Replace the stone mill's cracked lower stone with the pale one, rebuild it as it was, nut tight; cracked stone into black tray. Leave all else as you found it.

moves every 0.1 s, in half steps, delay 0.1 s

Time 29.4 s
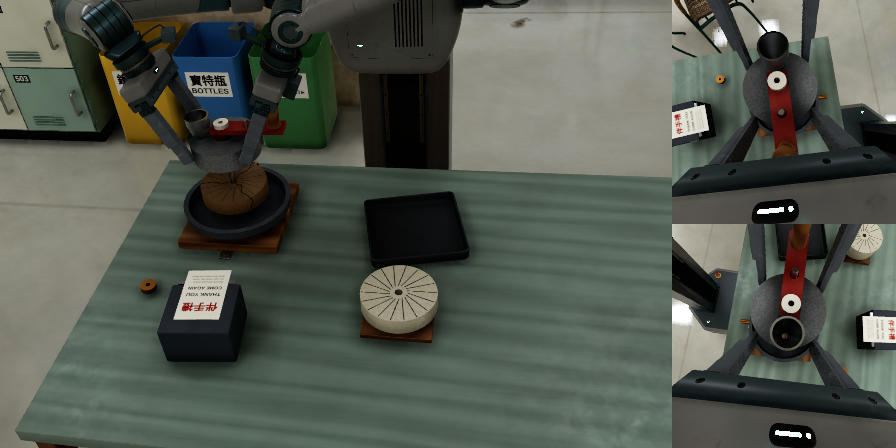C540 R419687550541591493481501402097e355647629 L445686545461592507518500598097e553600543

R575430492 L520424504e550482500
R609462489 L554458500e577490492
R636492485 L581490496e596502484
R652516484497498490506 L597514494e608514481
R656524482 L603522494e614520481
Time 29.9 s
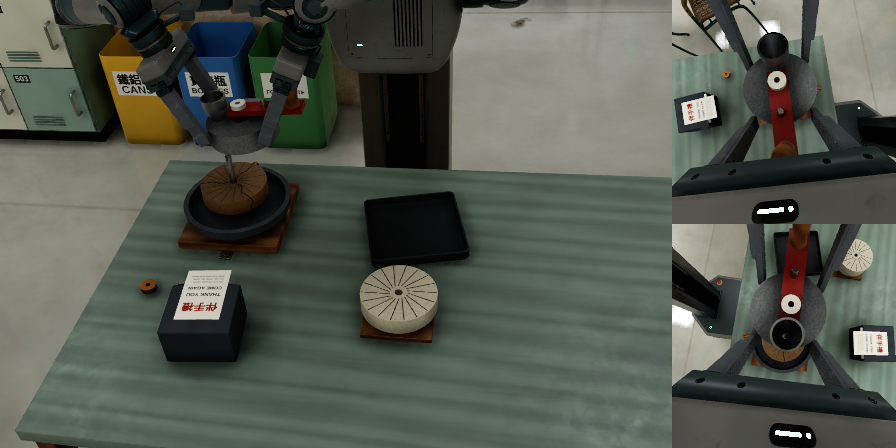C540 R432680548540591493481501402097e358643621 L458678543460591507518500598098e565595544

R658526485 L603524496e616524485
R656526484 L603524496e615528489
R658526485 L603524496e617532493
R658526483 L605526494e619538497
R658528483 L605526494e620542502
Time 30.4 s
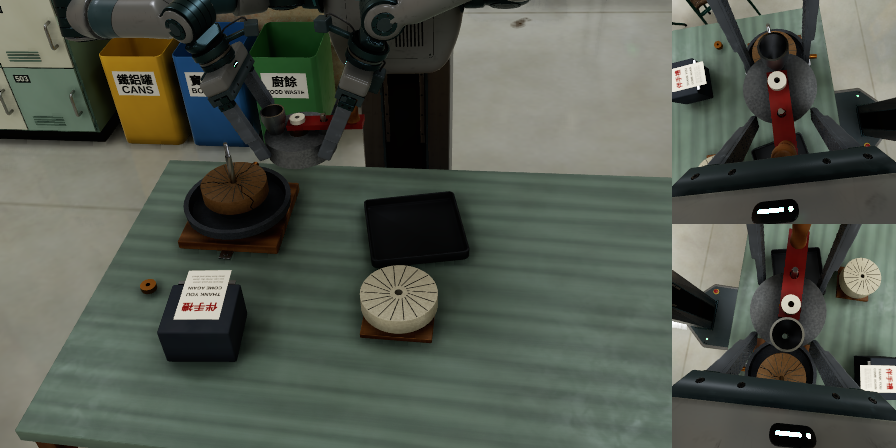C540 R457687545540591493481501402097e365641604 L484686540460591507517500598098e589598543

R658528483 L605526494e622548506
R656526484 L603526494e621552512
R656526484495498488500 L603526494e621558516
R656526482 L603528494e621562522
R656524482 L605528494e620562530
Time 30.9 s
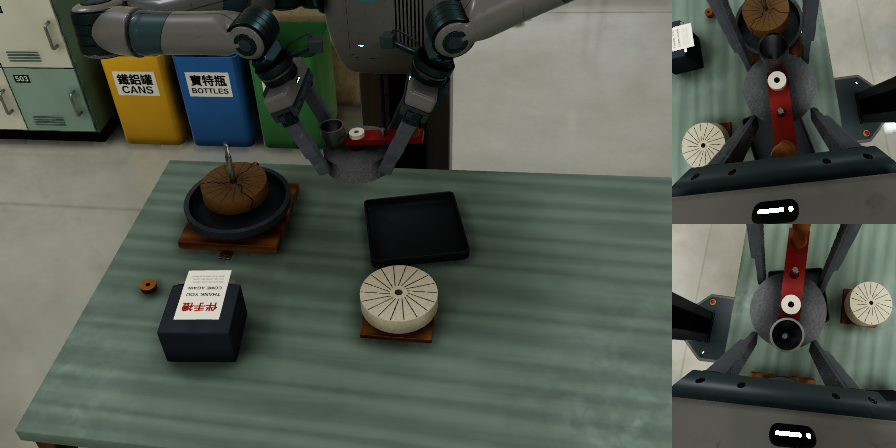C540 R484696542540592493481501402097e379641585 L510694537460591507517500598098e614605546

R658524483 L605528494e618566535
R656524482 L605528494e615570541
R656524482 L603528494e611572547
R656524482 L603530494e606574553
R656524482 L603530494e600574558
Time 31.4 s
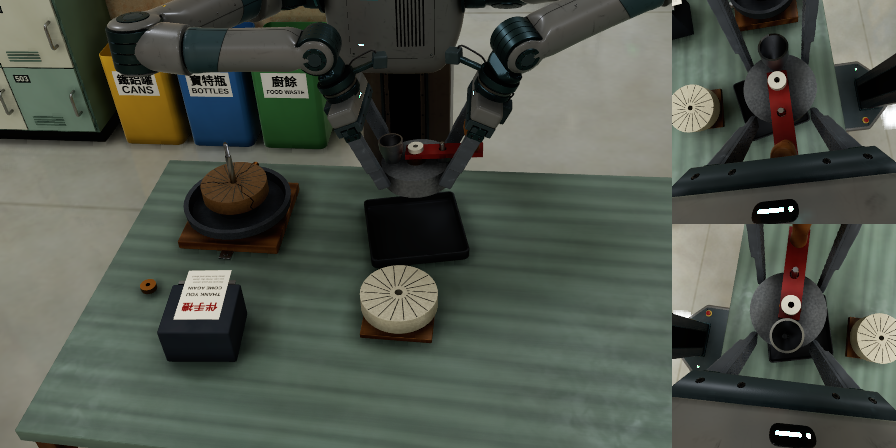C540 R510704538540592494481501402097e399642567 L536702534459591507517500599098e639616555

R654522482 L603530494e597586562
R654522484 L603530494e593592566
R654522484 L603530494e585588569
R654522484 L603532494e573576570
R654524484 L603532494e563562571
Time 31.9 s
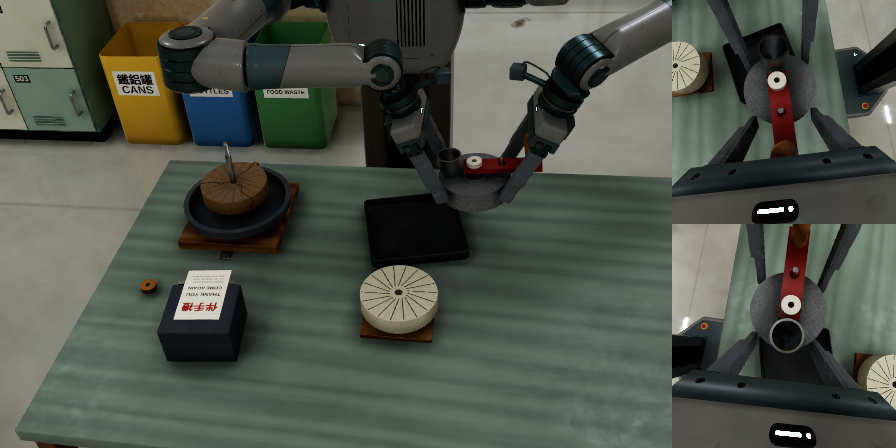C540 R536712535539592494481501402098e423645554 L562710530459591507517500598098e659632568

R650526484 L599534496
R642530485 L591538497
R615540489 L564548501e531558541
R583548493 L532556505e516544521
R554542496 L503550508
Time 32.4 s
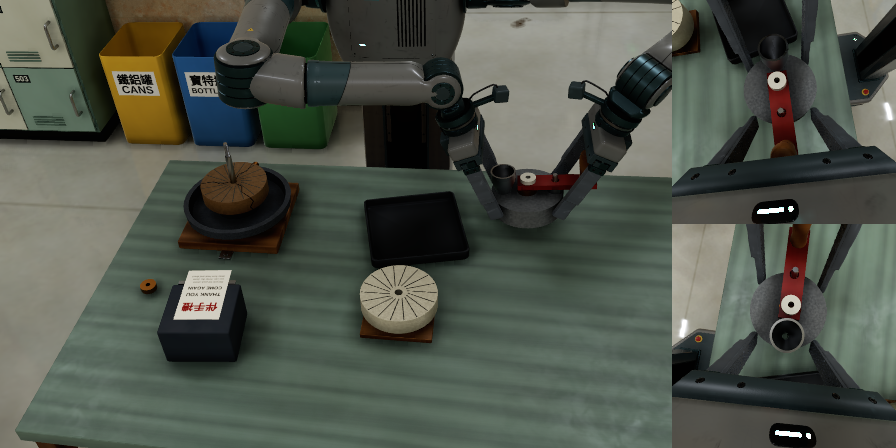C540 R559722532539592494482501402098e447652548 L585720528459591507517500599098e671644583

R536530499 L485536509
R528514500 L477520510
R526510500 L477514510
R520502502e502512500 L483508511
R512500503e494512502 L487498509
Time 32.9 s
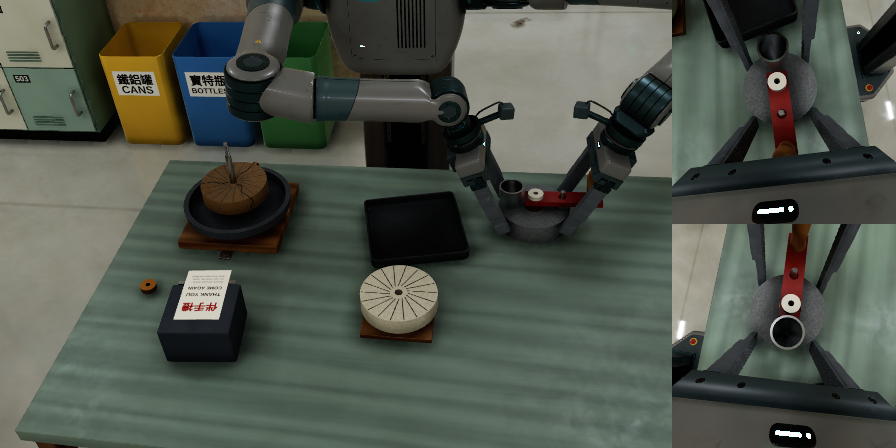C540 R561729532541591493482501402098e450658548 L587729527459591507517500599098e671648584

R510498503e498508500 Le500508498
L489496509
hold
hold
L487496509
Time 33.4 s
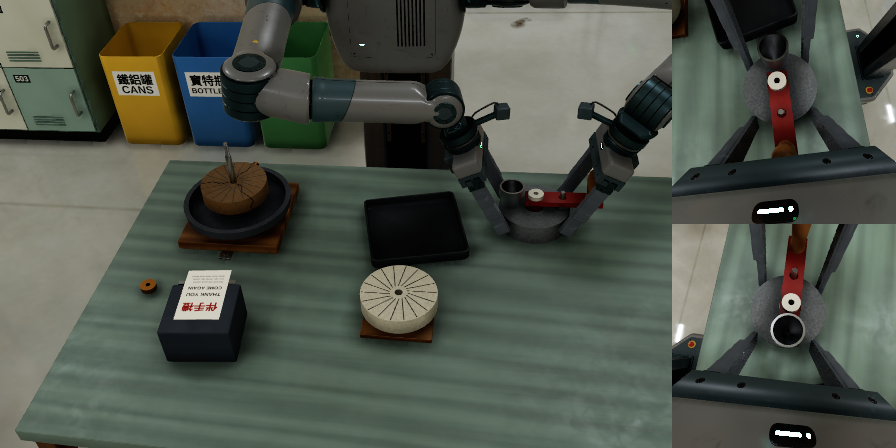C540 R561729532543590492482500402097e448658548 L588729527457590507517500599097e672649584

R510498503
R510498503498500498510 L489496507502502504510
R506498502 L494496506
R500496504498498498504 L506496502
R488494503500500498500 L514496501
R486478505 L514482499
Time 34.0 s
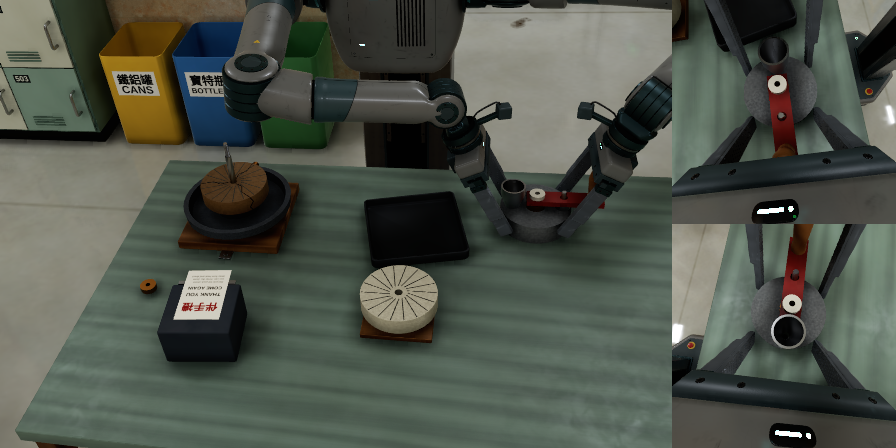C540 R562729532544589492482500402100e449659548 L587729528456589508517500599107e672649585

R488454503 L510460501500502500492
R482430503 L494436502
R465416505 L474418504
R435422509 L439420509e482468470
R401442514 L405442514e470460449
